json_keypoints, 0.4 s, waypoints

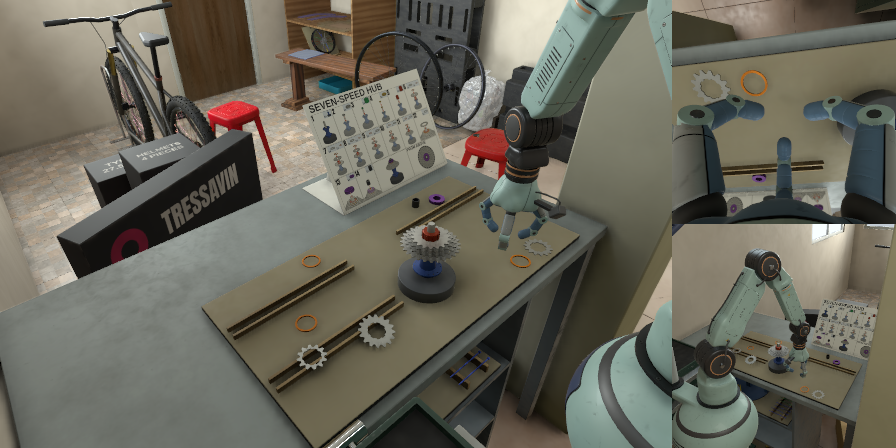R 360 -156 909, 1 0 -100, 59 81 1, 48, tips 0 -32 133, 28 16 133, -27 16 132. Base. Camera -4 570 1490, 65 -50 -58, -63 -77 -4
{"arm": {"points": [359.4, -156.9, 1028.9, 340.1, -183.7, 908.6, 380.1, -129.1, 909.1], "thumb": [0.0, -31.9, 132.8], "index": [27.5, 15.8, 132.6], "middle": [-27.3, 16.1, 132.4]}, "base": [0.0, 0.0, 0.000]}

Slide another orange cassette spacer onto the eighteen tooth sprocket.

{"arm": {"points": [339.7, -202.0, 984.5, 318.1, -227.9, 864.3, 362.3, -175.7, 864.6], "thumb": [0.0, -31.9, 133.3], "index": [27.9, 15.9, 132.7], "middle": [-27.5, 16.4, 132.3]}}
